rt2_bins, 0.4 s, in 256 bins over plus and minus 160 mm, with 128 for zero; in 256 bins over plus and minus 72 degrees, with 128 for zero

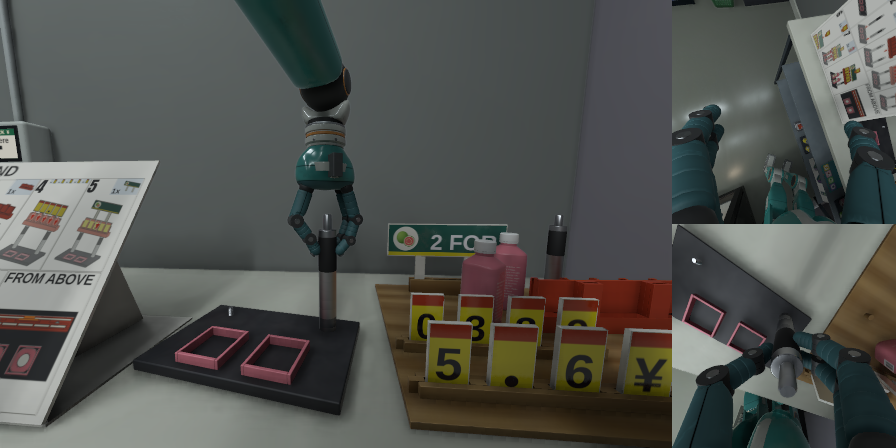R 424 -302 155, 0 0 -100, -37 -93 0, 19, tips 0 -18 145, 12 18 146, -12 18 146. L 391 323 375, 50 1 -86, 30 -94 17, 126, tips 0 75 145, 12 -74 147, -12 -74 147. Base. Head -46 6. Camera 172 -66 225, 69 -71 -11, -72 -70 0

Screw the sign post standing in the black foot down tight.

0 128 127 128 128 128 40 247 128 128 128 128 128 128 128 128 128 128 128 128 128 128 128 0 128 128 128 128 128 128 128 128 128 128 128 128 128 128
